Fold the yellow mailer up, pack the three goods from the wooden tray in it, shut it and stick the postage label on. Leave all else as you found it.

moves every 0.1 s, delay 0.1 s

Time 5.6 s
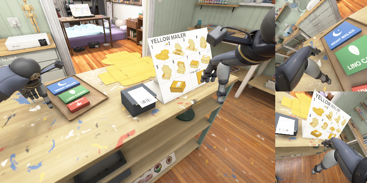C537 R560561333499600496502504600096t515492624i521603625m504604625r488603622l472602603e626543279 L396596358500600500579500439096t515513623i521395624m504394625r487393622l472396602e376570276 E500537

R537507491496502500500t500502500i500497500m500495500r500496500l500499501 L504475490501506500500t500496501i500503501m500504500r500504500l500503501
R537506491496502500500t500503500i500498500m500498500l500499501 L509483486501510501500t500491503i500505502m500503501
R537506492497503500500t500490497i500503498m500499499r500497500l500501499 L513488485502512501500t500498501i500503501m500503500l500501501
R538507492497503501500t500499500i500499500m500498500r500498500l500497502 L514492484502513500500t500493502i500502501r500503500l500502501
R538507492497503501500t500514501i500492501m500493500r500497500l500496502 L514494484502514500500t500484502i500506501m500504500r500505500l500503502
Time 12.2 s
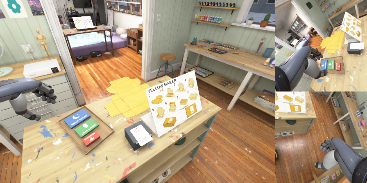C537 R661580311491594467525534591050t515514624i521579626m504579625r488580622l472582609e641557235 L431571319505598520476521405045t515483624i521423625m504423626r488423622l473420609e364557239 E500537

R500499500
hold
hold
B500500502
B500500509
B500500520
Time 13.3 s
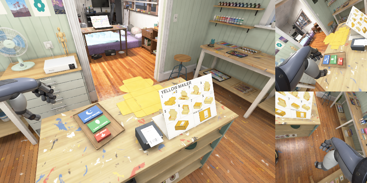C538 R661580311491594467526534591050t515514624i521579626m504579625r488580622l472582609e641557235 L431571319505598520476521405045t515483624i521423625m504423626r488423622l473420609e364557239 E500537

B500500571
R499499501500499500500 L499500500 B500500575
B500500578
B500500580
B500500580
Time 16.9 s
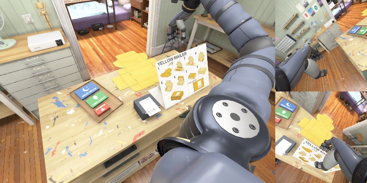C547 R548576403518594471450534579050t515514624i521579626m504579625r488580622l472582609e591554338 L388567238489598517555521419045t515483624i521423625m504423626r488423622l473420609e403553134 E452547

R517515528498500499500
R520519534498500499500
R521519534498500499500
R521518534499500498500
R520516532499499498500
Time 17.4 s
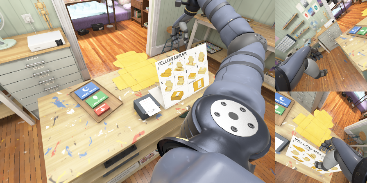C547 R557584418520593467450538578050t515514624i521579626m504579625r488580622l472582609e584553343 L388567237488598517555521419045t515483624i521423625m504423626r488423622l473420609e403553133 E452547

R516514527
R513511522500500499500
R512509520500500499500
R510507515
R504504507500500499500
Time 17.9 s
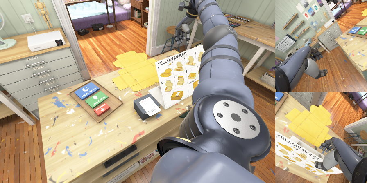C547 R564591431521592466450540577050t515514624i521579626m504579625r488580622l472582609e566551353 L388567237488598517555521419045t515483624i521423625m504423626r488423622l473420609e402553133 E452547

hold
hold
hold
R501500500
R500501500t500503500i500498500m500498500r500498500l500497500
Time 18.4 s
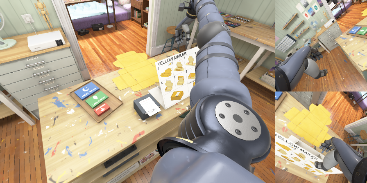C547 R565591432522591466451540577050t515514624i521579626m504579625r488580622l472582609e561550355 L388567238489598517555521419045t515483624i521423625m504423626r488423622l473420609e402553134 E452547

R501506498t500506500i500497500m500499500
R502512496t500503500m500498500r500498500
R503516495t500506500i500496500m500498500r500497500l500497500
R503517495t501516497i500491498m500494499r500495500l500495500
R503516494t500503500i500496500m500495500
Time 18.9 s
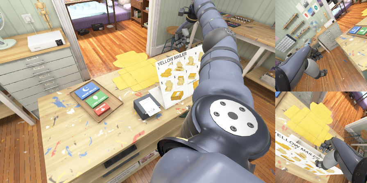C547 R566597430522591466451541577041t515520624i521575625m504577625r488577622l472578609e567553353 L388567238489598517555521419045t515483624i521423625m504423626r488423622l473420609e402553134 E452547

R503515494t500504500i500497500m500498500r500495500l500495500
R504514494t501512497i500492499m500496499l500497500
R504514493t499501500i500496500m500496500r500495500l500496500
R504514493
R504513494t499493502m500497501
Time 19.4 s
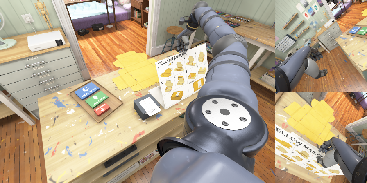C547 R568605427522591466451541577021t516531623i521566625m504570625r488569622l472571609e575557349 L388567238489598517555521419045t515483624i521423625m504423626r488423622l473420609e403553134 E452547

R503508496t500503500i500499500m500501500
R501503499t500499500i500501500m500499500
Rt500499500
Rt500499500i500498500m500497500r500497500l500497500
R500500500t500502500i500499500m499500500
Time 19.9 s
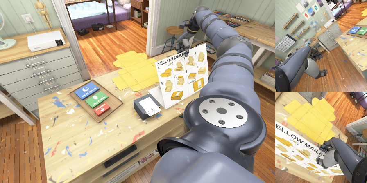C547 R569608426522591466451540577025t515527624i521567625m504568625r488568622l472570609e578557347 L388567237489598517555521419045t515483624i521423625m504423626r488423622l473420609e403553134 E452547

Rt501514497i500493498m500498499
Rt500500501i500499500m500500501
Rt501510497i500494499m500496499
Rt500494502i500502502m500499501
Rt500503499i500499500m500499499r500496500l500496500
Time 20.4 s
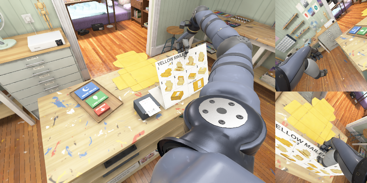C547 R569608426522592466451540577013t516536623i521562624m504565625r488565622l472567609e578557347 L388567237489598517555521419045t515483624i521423625m504423626r488423622l473420609e403553134 E452547

R500501499t499496502i500500501m500499501r500498500l500497500
Rt500501501i500495500m500496500r500495500l501495500
Rt500501501r500495500l501495500
Rt500503500i500495500m500495500l500495500
Rt500504500i500495500m500495500r500495500l500495500
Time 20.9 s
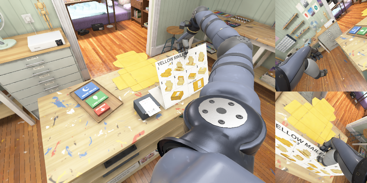C547 R569608426522591466451540577011t515535624i521559625m504562625r488559622l473561609e578557347 L388567237489598517555521419045t515483624i521423625m504423626r488423622l473420609e403553134 E452547

Rt500504500i500495500m500495500r500495500l500495500
Rt500504500i500500499m500495500r500495500l500495500
Rt500504500i500501500m500495500r500495500l500496500
Rt500499500i500502500m500495500r500500499
Rt501508497i500496499m500498499r500497499
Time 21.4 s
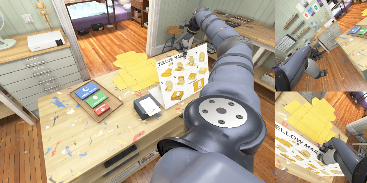C547 R569608426522591466451540577002t515538625i521556625m504554626r488554623l472555609e578557347 L388567237489598517555521419045t515483624i521423625m504423626r488423622l473420609e403553134 E452547

Rt503526488i499486494m500495496r500496498l501498499
Rt505539478i498479490m501491494r501495498l501498499
Rt506541475i498480490m501489494r501493497l501497499
Ri498479489
Rt505539476
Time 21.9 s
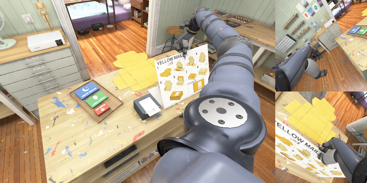C547 R569608426522591466450541577000t516542623i523553625m504553625r488553622l472554609e578558347 L388567237489598517555521419045t515483624i521423625m504423626r488423622l473420609e402553133 E452547

R500500500
hold
R500500499
hold
R501501499500501499500
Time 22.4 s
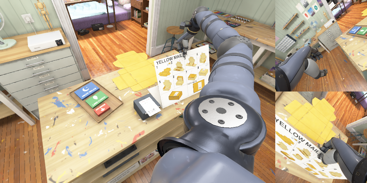C547 R569608425521591466450540577000t516542623i520554625m504553625r487552622l472553609e579558347 L388567237489598517555521419045t515483624i521423625m504423626r488423622l473420609e403553134 E452547

hold
hold
R500501500
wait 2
R505496492
R510491484
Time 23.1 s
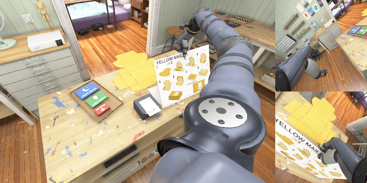C547 R569608425522591466451541577000t516542623i520554625m504553625r487552622l472553609e579558347 L388567237489598517555521419045t515483624i521423625m504423626r488423622l473420609e403553134 E452547

R513487480
R513484479
R511484481t505537477i499477488
R509485484
R505483490
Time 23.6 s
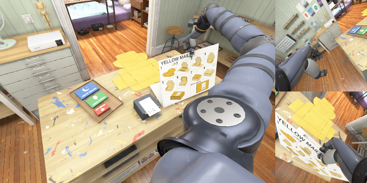C547 R575602415522591466451540577000t516542623i520554625m504553625r488551621l473551608e590553338 L388567238488598517555521419045t515483624i521423625m504423626r488423622l473420609e402553134 E452547

R503478495
R501470498
R500467499
R499478499
R499492500
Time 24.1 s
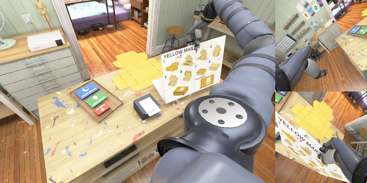C547 R577588413521592466451540578000t516542623i521554625m504552624r488550621l473551608e592552336 L388567237488598517555521419045t515483624i521423625m504423626r488423622l473420609e402553133 E452547

Rt503538477r500497499
hold
R499495499
R495477496500498500500
R489459493500496500500
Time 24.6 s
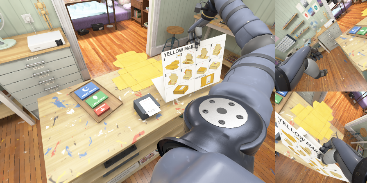C547 R577586413522591466451541577000t516542623i521554625m504552624r487550621l473551608e591552337 L388567237488598517555521419045t515483624i521423625m504423626r488423622l473420609e402553133 E452547

R481459490500494499500
R473469486499492499500
R464481481499489500500
R456490477499486500500
R453496475499485500500
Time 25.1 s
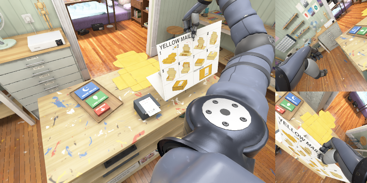C547 R563570406527591470440541569000t516542623i521554625m504552624r487550621l473551608e588552340 L388567237489598517555521419045t515483624i521423625m504423626r488423622l473420609e403553133 E452547

R451497474500485500500
R451497474500484500500
R451497474499484500500
R451497475499485500500
R451498475499485501500
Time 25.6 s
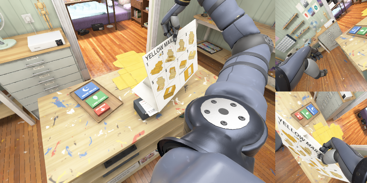C547 R538569392535591479423541549000t516542623i521554625m504552624r487550621l473551608e586553341 L388567237489598517555521419045t515483624i521423625m504423626r488423622l473420609e403553134 E452547

R452498474499485501500e484500512 Le500501500
R452499474500485500500t502537477i499476487r501496499
R452499474500485500500
R452501474499485500500
R452500475499485500500
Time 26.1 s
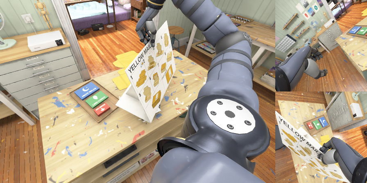C547 R512569379540591489412541525000t516542623i520554625m504552624r487550621l473551608e576554348 L388567237488598517555521419045t515483624i521423625m504423626r488423622l473420609e402554134 E452547

R452501475500485500500
R452501475500484500500
R453500474500484500500
R453500474500485500500e461499511
R453500474500485500500e463492508 Le501497498
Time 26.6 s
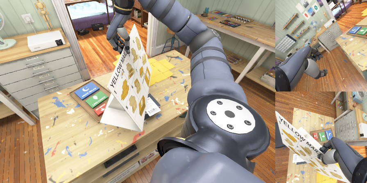C547 R487569365541591501409541498000t516542623i520554625m504552624r487550622l473551608e557555356 L388567237488598517555521419045t515483624i521423625m504423626r488423622l473420609e402554134 E452547

R453500474500485501500e462491506
R453501474500485501500e460493504
R453501475500485500500e458490502 Le500501500
R453500475500485500500e456488499
R453500475500485500500 Le501497499
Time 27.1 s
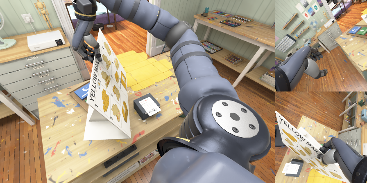C547 R461570352539591512413541473000t516542623i520554625m504552624r487550622l473551608e535551358 L388567237488598517555521419045t515483624i521423625m504423626r488423622l473420609e402554134 E452547

R454501474500485500500
R453501474500485501500
R454505475500485500500
R454506475500485500500
R454509475500485501500
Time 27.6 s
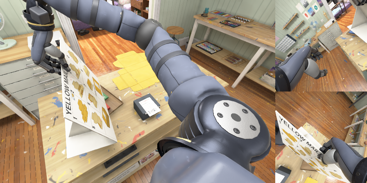C547 R436572338535591522424541449000t516542623i520554625m504552624r487550622l473551608e510548354 L388567237488598517555521419045t515483624i521423625m504423626r488423622l473420609e403554134 E452547

R455510475500485501500
R455511475500485500500
R457511476501485500500
R460513478501487501500
R471516484500491501500
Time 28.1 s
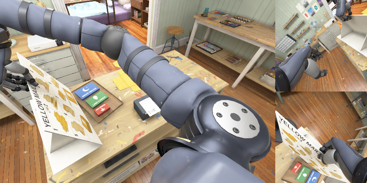C547 R412578325527591531441541430000t516542623i520554625m504552624r487550622l473551608e486549341 L388567237488598517555521419045t515483624i521423625m504423626r488423622l473420609e403554134 E452547

R484521491500494501500
R494527497t501537478i499475486
R499529500
R501519501e504507503
hold
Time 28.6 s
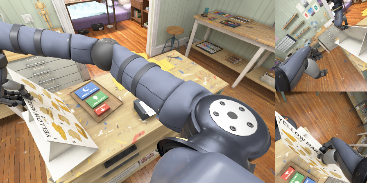C547 R405592322524591532446540426000t515541623i521554625m504552624r487550622l473551608e479555336 L388567237489598517555521419045t515483624i521423625m504423626r488423622l473420609e403554133 E452547

hold
hold
hold
hold
hold
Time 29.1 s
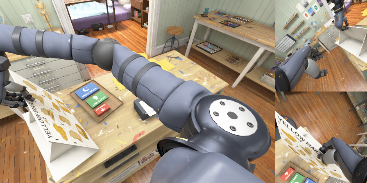C547 R405592322524592532446540426000t515541624i521554625m504552624r487550622l473551608e479555337 L388568238489598517555521419045t515483624i521423625m504423626r488423622l473420609e403554134 E452547

hold
hold
E508501
R501499500 E531502
E563504
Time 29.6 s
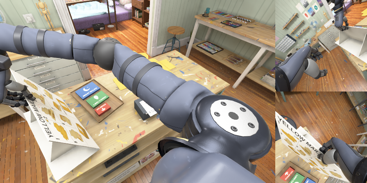C547 R406592323524592532445540427000t515541624i521554625m504552624r487550622l473551608e481555337 L388568239489598517553521418045t515483624i521423625m504423626r488423622l473420609e401554135 E453547

Rm500492496 E596506
E618508
E626508
E615508
E589506
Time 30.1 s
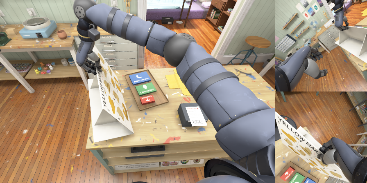C549 R468592360537592515415540466000t515541623i521554625m503552624r487550622l473551608e539554333 L409567297499598521504521402045t515483624i521423625m504423626r488423622l473420609e367553201 E484549

E554504
hold
hold
hold
hold
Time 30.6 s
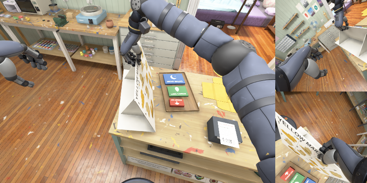C551 R500591365540592505409540487000t515541623i521554625m503552624r487550622l473551608e563554321 L428566318504598520480521404045t515483624i521423625m504423626r488423622l473420609e364552235 E498550

hold
hold
R502510500
R504521500
R503524499500499499500
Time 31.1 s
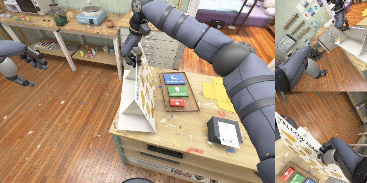C550 R501594365540592505409540488000t515541623i521554625m503552624r487550622l473551608e563555321 L428566319504598520480521404045t515483624i521423625m504423626r488423622l473420609e364552236 E498550

R498521499
R491517500
R487513500
R485511499
R485510499
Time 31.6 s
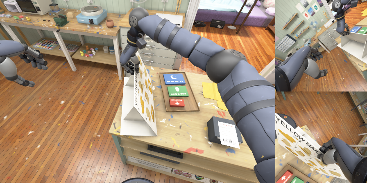C551 R498604365540591506410541487000t515541623i521553624m503553625r487551622l473551608e562560321 L428566318504598520480521404045t515483624i521423625m504423626r488423622l473420609e364553236 E498550

R487511499
R489510500t501537478r501494497
R494507500
hold
R500502500
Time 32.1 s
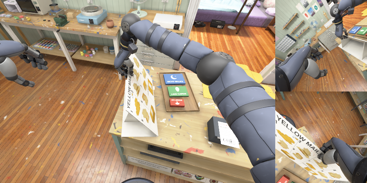C550 R492608365541591506410541487000t515541623i521553624m503552625r487551622l473551609e555562321 L428566319504598520480521404045t515483624i521423625m504423626r488423622l473420609e364553236 E498550

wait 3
R500501500
hold
Rt500529486i499481491m501494497r501496498
Rt499510496i500493497m501498499r500498499
Rt500499500i500501500m500501500r500501500l500501500
Rt500498500i501502500m500502500r500502500l500502500
Rt500498500i500503500m499503500r500504500l500504500
Rt500497500i500504500m499505500r500505500l500505500
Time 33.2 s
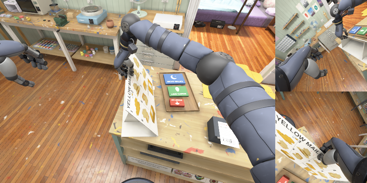C550 R492608365541591506410541487001t515539624i521555625m503554625r487552622l473552609e555562321 L428566319504598520480521404045t515483624i521423625m504423626r488423622l473420609e364552236 E498550

Rt500494500i500506500m500507500r500509499l499507500
Rt500494500i500504501r501508500l499508501
Rt500496500m501503500l500507501
hold
Rt500497500i500503500m501503500r500503500l500504500
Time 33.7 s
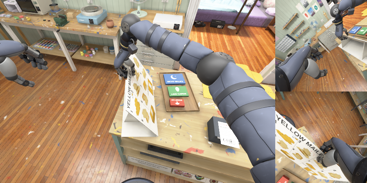C550 R492608365541591506410541487014t515532624i521561625m503561625r488562622l472562609e555562321 L428566319504598520480521404045t515483624i521423625m504423626r488423622l473420609e364552236 E498550

Rl500503500
hold
hold
Rt500497500i500503500m500503500r500502500l500503500
R501499500
Rt500496500i500505500m500504500r500504500l500505500
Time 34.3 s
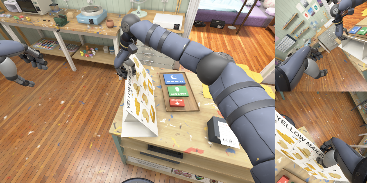C550 R492608365541591506410541487021t515529624i521565625m504565625r488565622l472567609e555562321 L428566319504598520480521404045t515483624i521423625m504423626r488423622l473420609e364552236 E498550

R500499500m500503500
hold
hold
R499498500t501497500i500503500m500503500r500503500l500503500
R496491500
